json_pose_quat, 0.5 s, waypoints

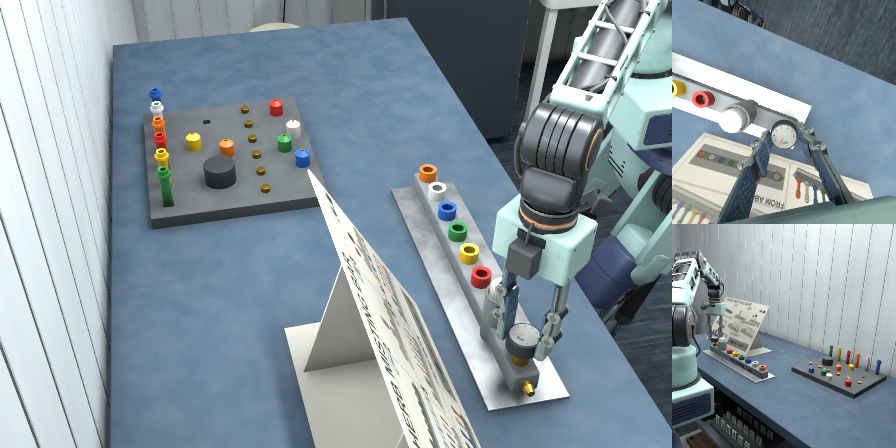R 437 529 91, 0 0 -100, -60 80 0, 42. Base. Camera 804 1185 834, -15 -77 -62, -98 20 -1
{"arm": {"position": [0.437, 0.529, 0.091], "rotation": [0.001, 0.314, -0.950, -0.001], "gripper": 0.042}, "base": [0.000, 0.000, 0.000]}

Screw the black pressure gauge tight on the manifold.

{"arm": {"position": [0.436, 0.529, 0.092], "rotation": [-0.002, -0.259, -0.966, -0.001], "gripper": 0.038}}
